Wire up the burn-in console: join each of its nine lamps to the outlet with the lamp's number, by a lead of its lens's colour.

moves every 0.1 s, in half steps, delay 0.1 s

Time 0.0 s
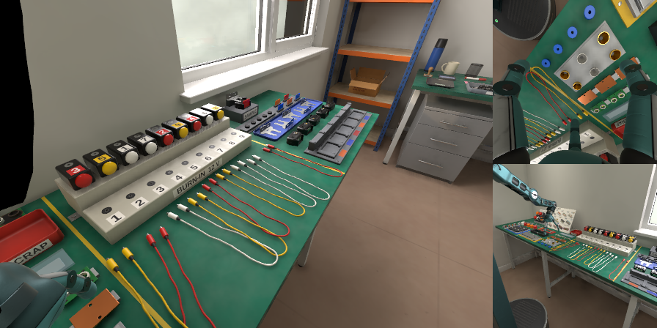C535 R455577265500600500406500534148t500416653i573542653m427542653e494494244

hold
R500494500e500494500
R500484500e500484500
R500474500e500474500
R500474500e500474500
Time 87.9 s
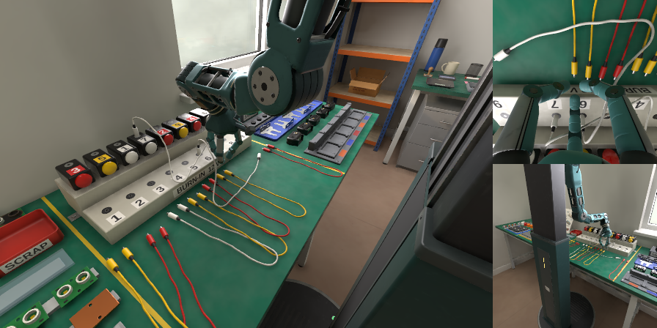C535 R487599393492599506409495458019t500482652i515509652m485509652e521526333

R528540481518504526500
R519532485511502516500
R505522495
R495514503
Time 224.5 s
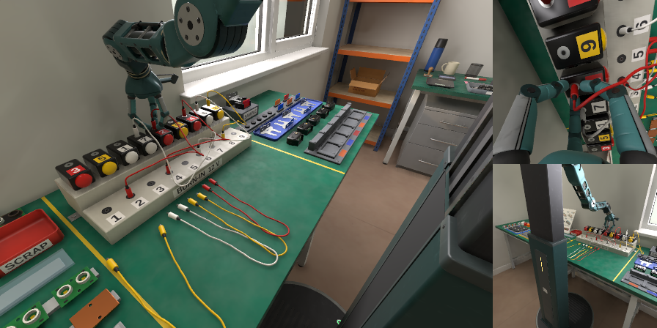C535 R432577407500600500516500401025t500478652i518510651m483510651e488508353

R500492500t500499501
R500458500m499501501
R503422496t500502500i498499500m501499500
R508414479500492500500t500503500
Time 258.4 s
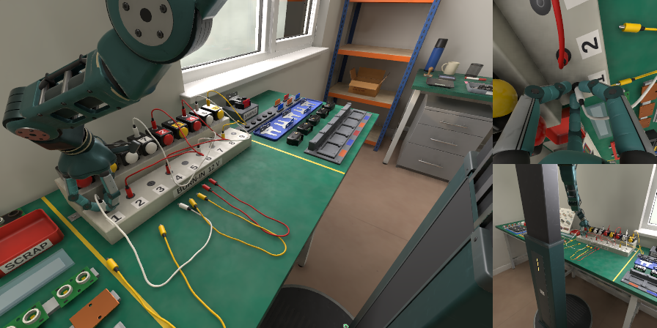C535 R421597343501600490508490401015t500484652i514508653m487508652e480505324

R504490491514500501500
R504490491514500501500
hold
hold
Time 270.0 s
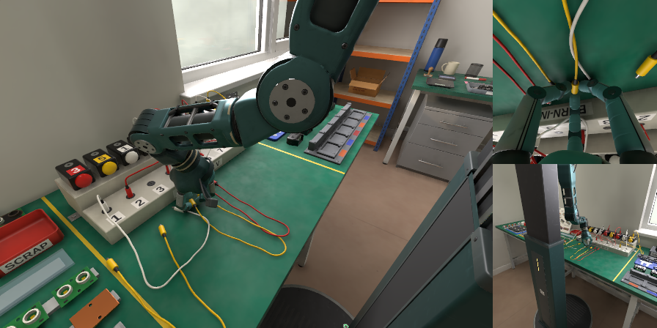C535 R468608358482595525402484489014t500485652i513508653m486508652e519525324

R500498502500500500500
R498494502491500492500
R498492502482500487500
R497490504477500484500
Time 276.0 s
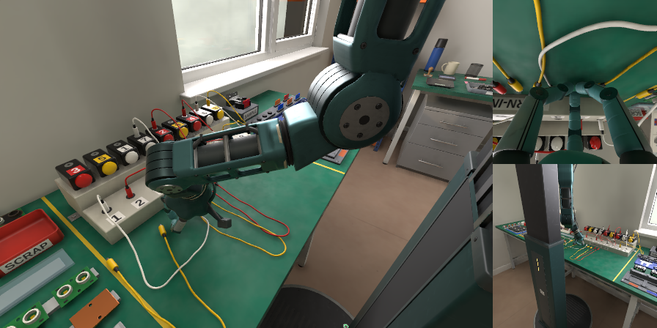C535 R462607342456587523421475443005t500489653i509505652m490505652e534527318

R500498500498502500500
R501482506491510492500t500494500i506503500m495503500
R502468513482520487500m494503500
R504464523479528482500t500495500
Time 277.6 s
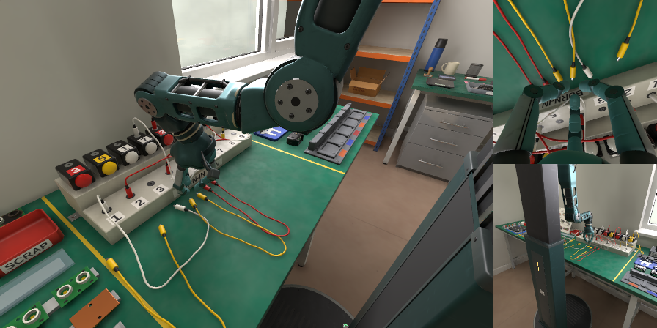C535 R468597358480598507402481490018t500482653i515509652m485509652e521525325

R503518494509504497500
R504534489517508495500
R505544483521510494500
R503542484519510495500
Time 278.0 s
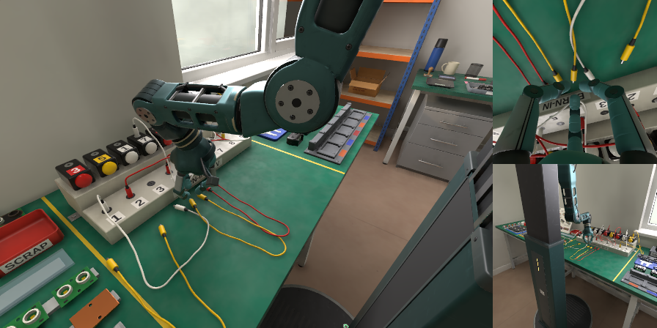C535 R468601357482597516402484492018t500482653i515509652m485509652e520525324

R502534490513508496500
R500522498
R499512504
R499510506
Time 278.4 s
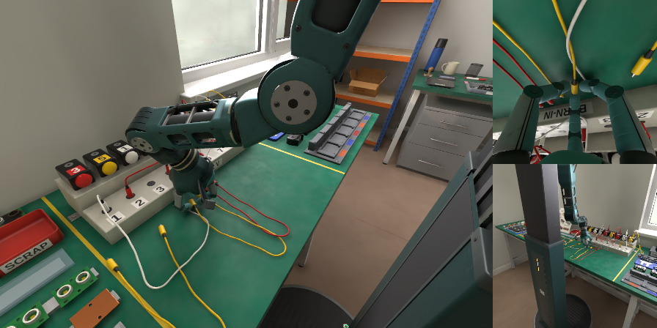C535 R469607356486596524401486495018t500482653i514508652m485509652e518525324

R495506507i501501501
R495506507t500503500i499499501m501499501
R495506507t500505500i497498501m502499501
R495504505502500500500t500505500i499499500m502499501
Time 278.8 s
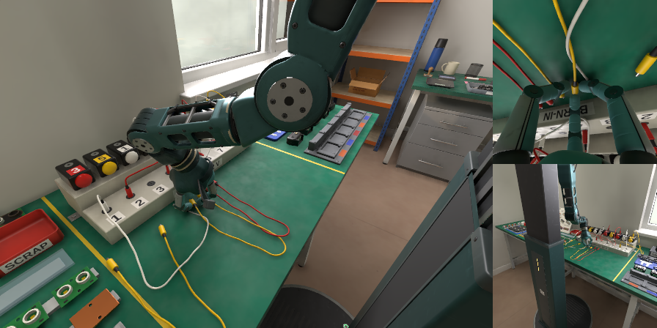C535 R468608357485596524401486495015t500483653i514508652m487508651e517525324

R497506504504500503500t500500499i501500500m502499502
R497504504505498505500t500502499i498499499m500500501
R500502502506498503500t500505498i493496497m501499499
R500500502500500500500
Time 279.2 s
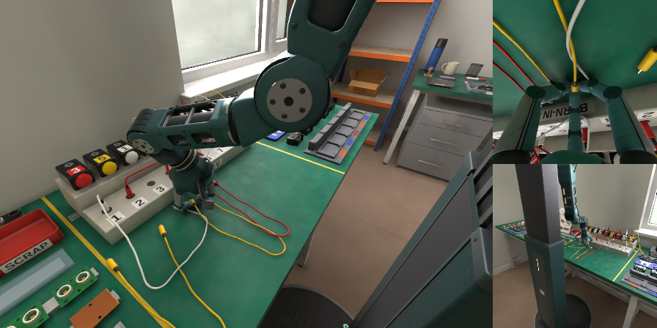C535 R467608358483595527401484494011t500485653i513508653m490506651e518525324

R497496504489500494500
R495494505480500488500
R495492507475500483500
R497492506473500483500
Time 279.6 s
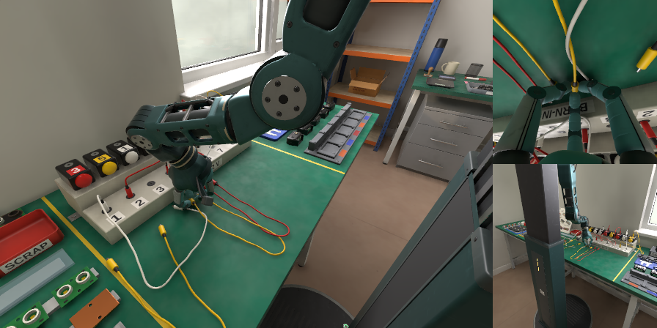C535 R467607359488598519401489496010t500486653i513507653m490506651e512523327

R497490506475500483500
R497490506477500484500
R497492504484500489500
hold
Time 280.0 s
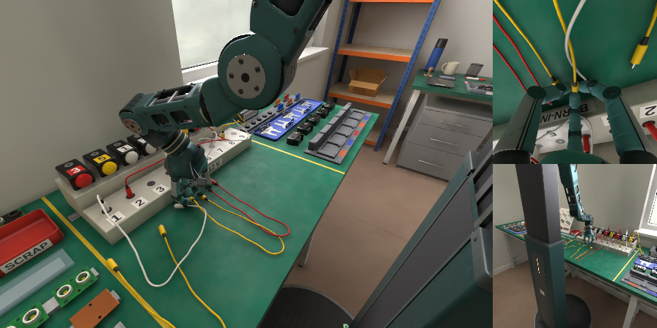C535 R467605359499600501400500497010t500486653i513507653m490506651e503518334

hold
R500500500
hold
hold
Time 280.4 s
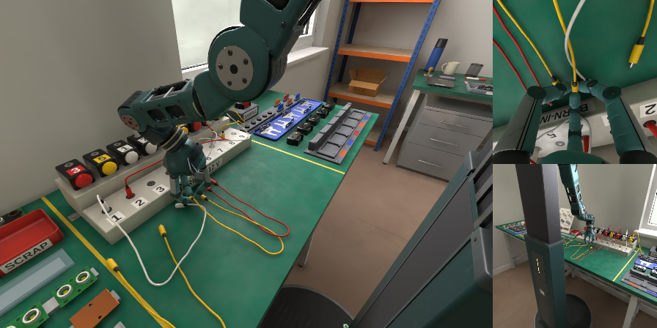C535 R467605359500600500400500497010t500486653i513507653m490506651e503518334

R506494487505486507500
R511488472508474512500
R514488458512468514500
R506490458514468515500
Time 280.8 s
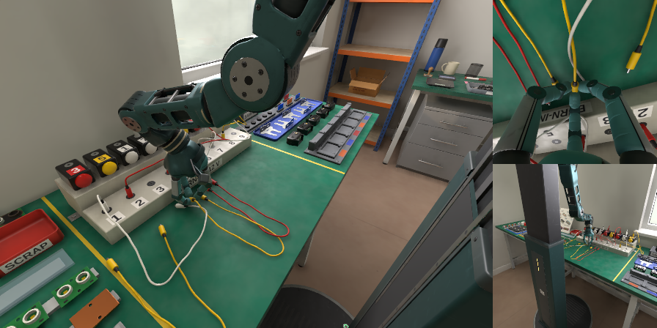C535 R468604356495600503401495485010t500486653i513507653m490506651e513523327

R497494459514466515500
R488496463514468515500
R484500467514468513500
R483504469512470512500
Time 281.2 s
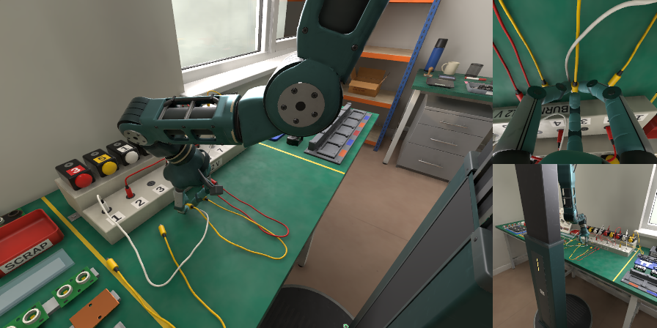C535 R467602349485598510407489465010t500486653i513507653m490506651e521526322

R479514468508476510500
R477524467505486507500
R482524478
R491518492
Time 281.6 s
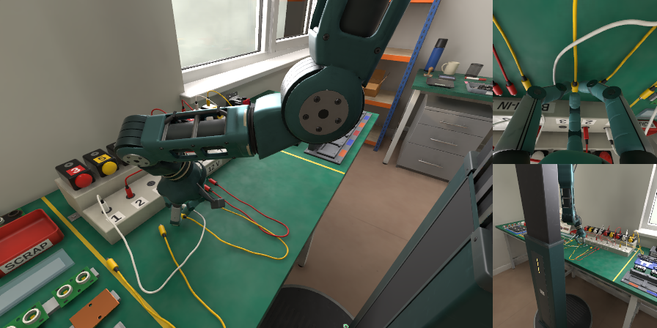C535 R462605341476596513415486448010t500486653i513507653m490506651e523526319

R502512498500500500500
R507506497t500503499i496498498
Rt500501500i499499500
Rt500499500i501500500m499500500
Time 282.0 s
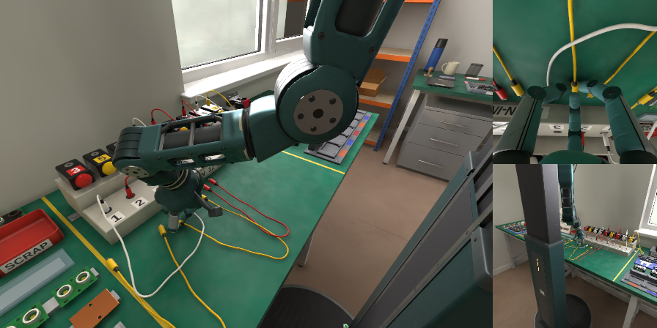C535 R462608341475596514416486448010t500486653i513507653m490506650e523526319

R502502500i501501500m499501500
Rt500498499i502501499m498501500
Rt500498500m497502501
Rt500496500i503502500m495503501
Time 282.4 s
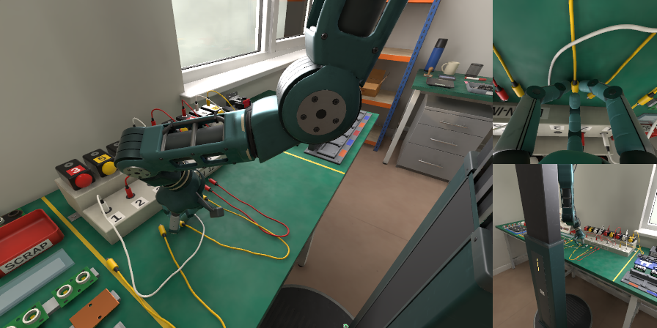C535 R462608341475596513416486448014t500484653i515508653m489506650e523526319

Rm495503501
Rm497501500
Rt500498500m501500500
hold
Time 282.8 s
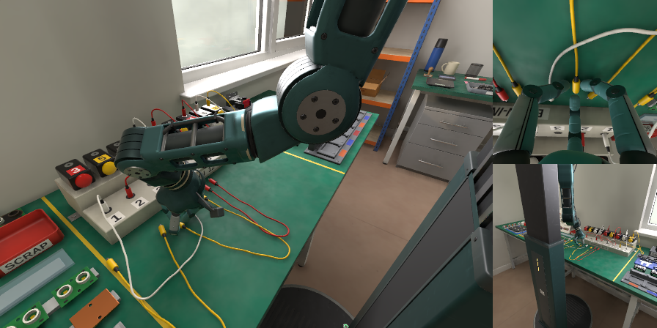C535 R463608341476596513416486448021t500481653i517510653m485509651e523526319

R502500498
R505496497t500499500
R505480497
R502466498m499501501
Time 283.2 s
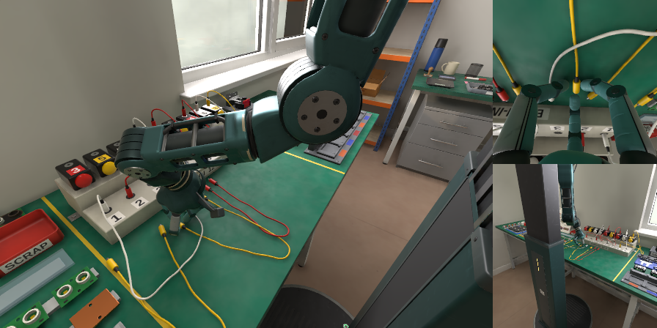C535 R463608340476596513415486448021t500480653i517510653m486508651e524526319

R500472500m498501501
Rm497502501
hold
hold
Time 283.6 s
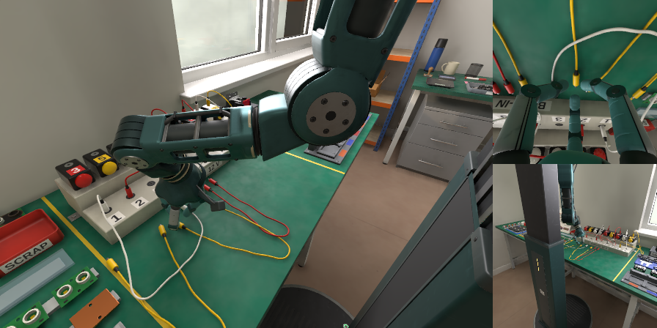C535 R463603340476596513416486448022t500479652i517510653m485509652e526526319

hold
R506474523497506495500t500503500i498499500m501499501
R513452549494510491500t500503499i495497498m503498499
R522454569492512488500t500502500i498499500m501499500
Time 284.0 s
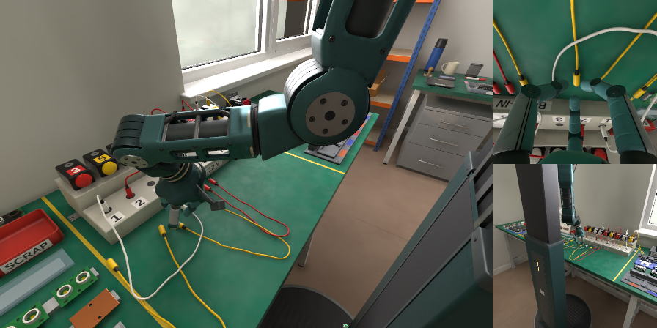C535 R464601342477596513415486450023t500480652i517510653m483510652e526526319

R531474577492514488500
R536486582492514488500
R538490584492514488500
R538494584492512486500
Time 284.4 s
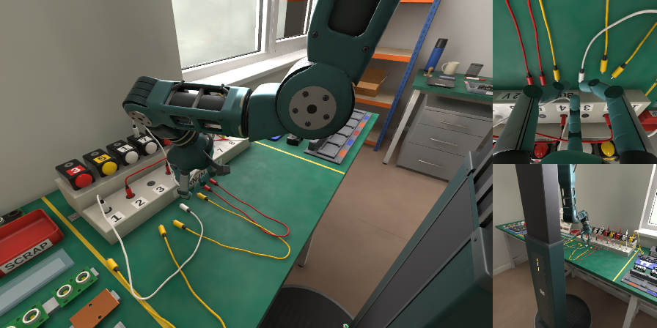C535 R471594359486599508409491459019t500482652i515509653m485509652e523526324

R531496585494512487500
R523508586496510489500
R516516580497508493500
R509514550499504496500
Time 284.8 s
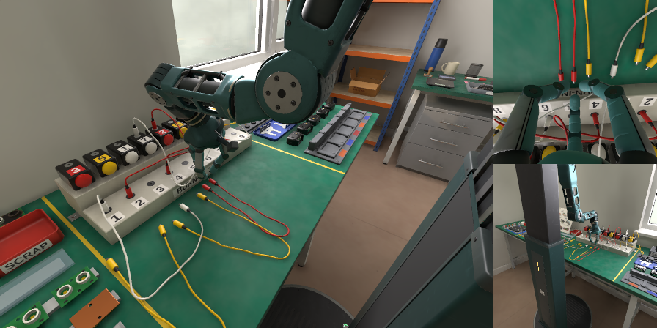C535 R476594374494600504406496466019t500482652i515509653m485509652e518524331

R503504519500502498500
hold
R500498498
hold
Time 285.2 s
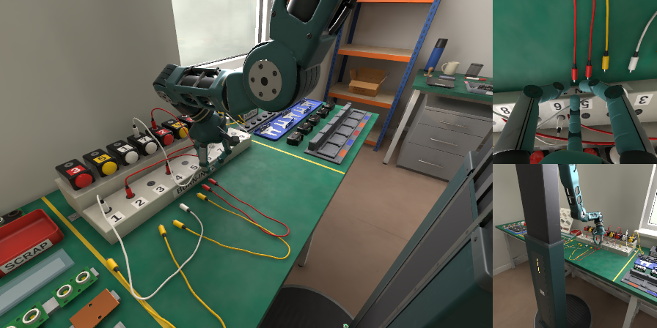C535 R478596381496600503405497468019t500482652i515509653m485509652e515522335

hold
R498502502
hold
hold
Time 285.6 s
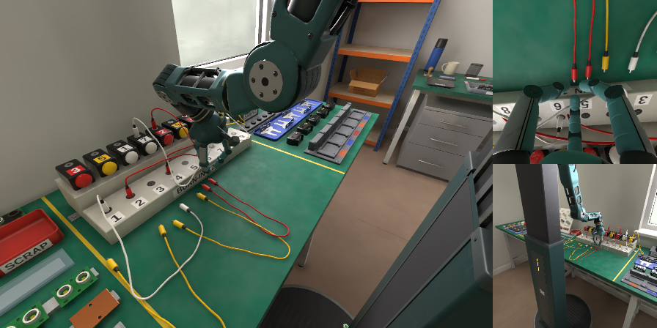C535 R477596381496600503405497468019t500482652i515509653m485509652e514522335

hold
R503508496508500510500t500502499i497498498m502499499
R507516495519500520500t500503498i495497497m504498498
R510522492522502524500t500501500i498499500m501499500
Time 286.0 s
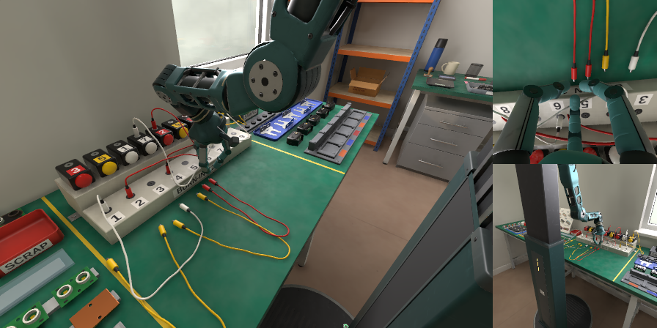C535 R477597380492599507405495468016t500483652i514508652m485508652e519524331

R509520494522502524500t500502499i497498499m502499499
R507520493522500524500t500501500
R507520495524500525500t500502500m502499499
R507520495522500526500t500501500
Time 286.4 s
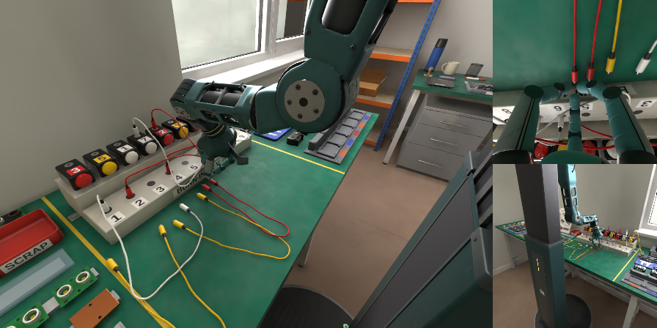C535 R479601380475594523407483467011t500485651i510506651m488507651e530527323

R507520495520500524500
R502522498514500515500t500498501i504502502m498501502
R495522503
R493518505
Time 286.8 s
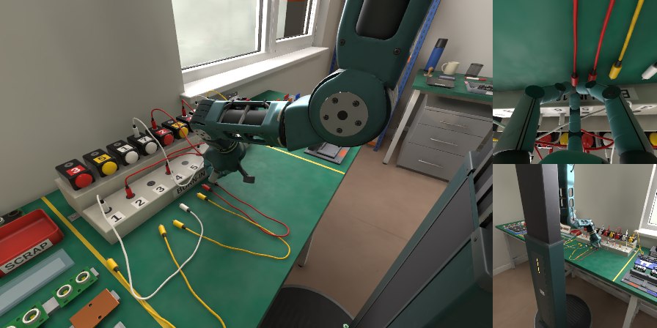C535 R479605379463587533410475465010t500485651i511506651m488507651e536527319

R497514504
hold
hold
Ri502501501
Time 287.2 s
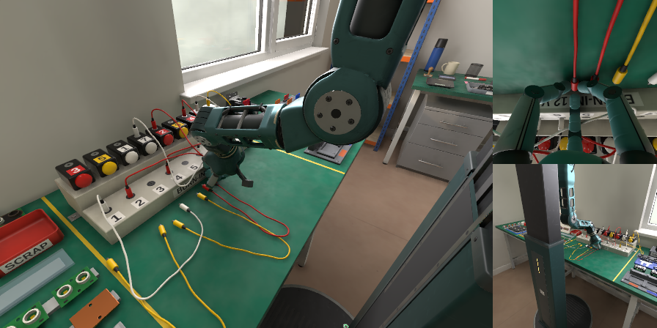C535 R478607380463587534410475465014t500484652i512507652m486508652e534527320

Rt500505500i497498501m504498500
hold
Rt500500499i500500499m501499500
Rt500501498i497498497m503499498
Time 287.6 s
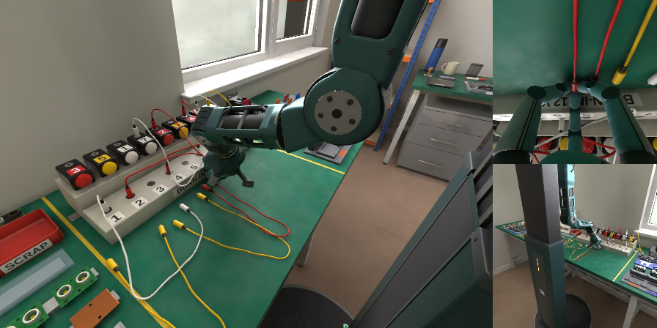C535 R479607380463587533410475465010t500487653i511507653m489507653e534527320

hold
Rt500504499i497498499m503498498
R498498500
R498496500
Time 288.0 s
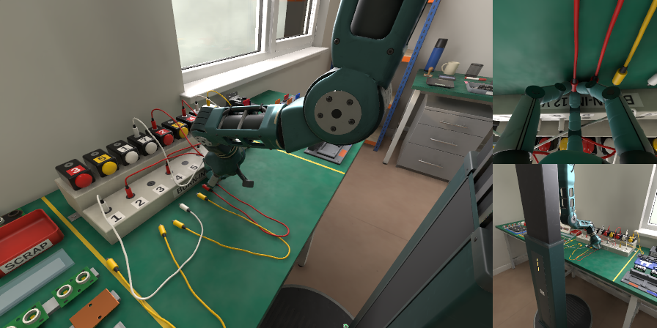C535 R479608380463587533410475465007t500486652i510506651m491505651e534527320

R504496499
R517498495
R521500496t500501500i499499500
Rt500499500i501500500
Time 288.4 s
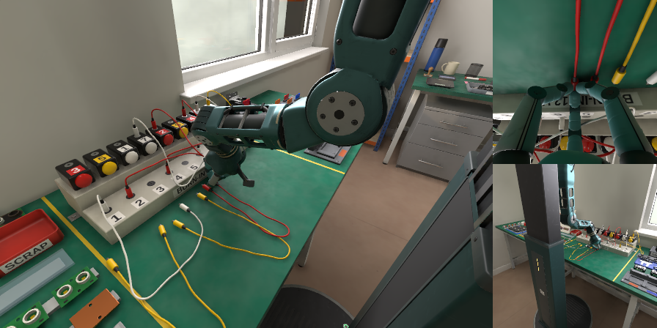C535 R481607379463587533410475465005t500488651i510506651m492505650e536527319

Rt500498500i501501500m499501500
Rt500497500i502501500m498501500
Rt500497500i503502500m497502500
Rt500497500i503502500m497502500
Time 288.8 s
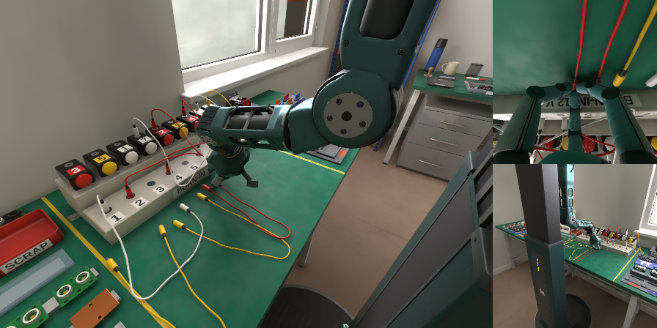C535 R481607379463587534410475465008t500486652i511506652m491505650e536527318

R500500498t500496500i504503500m495503501
Rt500497501i504502501m495503502
Rt500498501m496503502
hold
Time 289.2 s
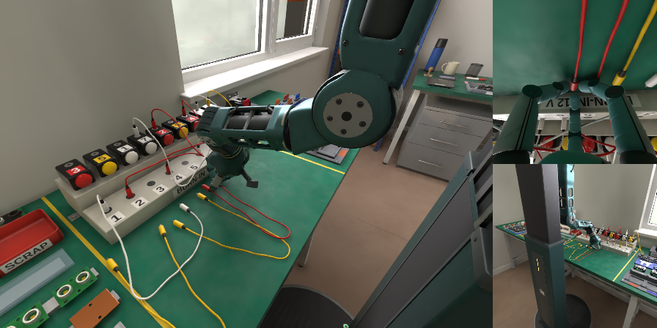C535 R481607379463587534410475465017t500482652i515509652m487508651e537527318

R500494502495500495500t500502499i498499499m501499499
R497482504486500485500t500501500i499500500m500500501
R493472507482500478500
R488470510478500476500m499500501
